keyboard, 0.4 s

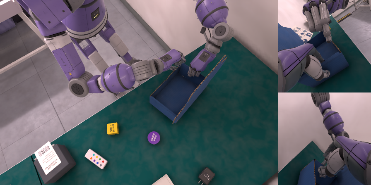R 109 714 430, 52 85 10, 65 -47 60, 21, tips 15 22 124, 15 73 126, 6 43 74, -10 40 66. L 178 778 409, -11 98 -13, 67 17 72, 5, tips 16 -33 124, 16 -60 124, 7 -45 63, -10 -42 57. Base. Camera 830, -10 92 38, 99 10 0

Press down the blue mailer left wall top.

R> a8 r3 w4 k1 e18 j8 z25 thumb 0 -10 0 index 0 11 0 L> x5 thumb 1 -7 -2 index 1 7 -2 middle 0 0 -4 ring 0 -1 -3
